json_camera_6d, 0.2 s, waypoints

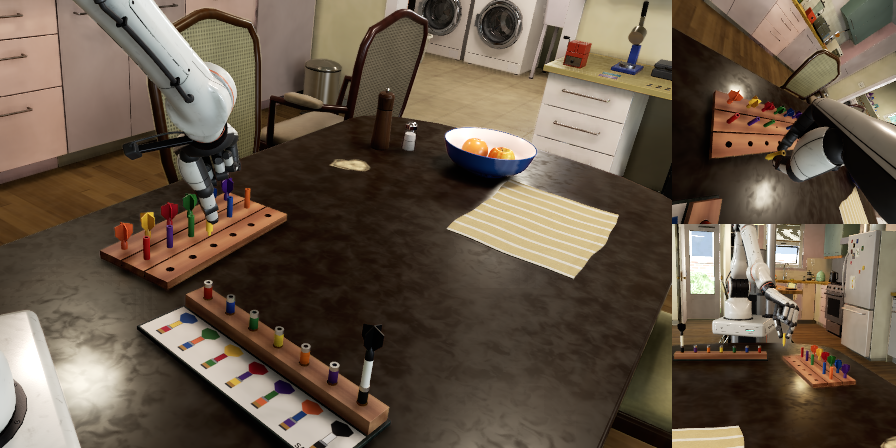R -224 -26 1165, 12 81 57, -36 -50 79, 0, tips 22 53 176, 23 81 178, 10 64 89, -15 61 79, -31 59 72. Camera 659, 11 -89 -45
{"arm": {"position": [-0.224, -0.026, 1.165], "rotation": [-0.925, 0.300, -0.232, -0.360, -0.501, 0.787], "gripper": 0.000, "thumb": [0.022, 0.053, 0.176], "index": [0.023, 0.081, 0.178], "middle": [0.010, 0.064, 0.089], "ring": [-0.015, 0.061, 0.079], "little": [-0.031, 0.059, 0.072]}}

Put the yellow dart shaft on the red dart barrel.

{"arm": {"position": [-0.217, -0.011, 1.118], "rotation": [-0.923, 0.298, -0.244, -0.368, -0.496, 0.786], "gripper": 0.000, "thumb": [0.021, 0.060, 0.175], "index": [0.024, 0.074, 0.176], "middle": [0.010, 0.064, 0.088], "ring": [-0.015, 0.061, 0.079], "little": [-0.030, 0.059, 0.072]}}
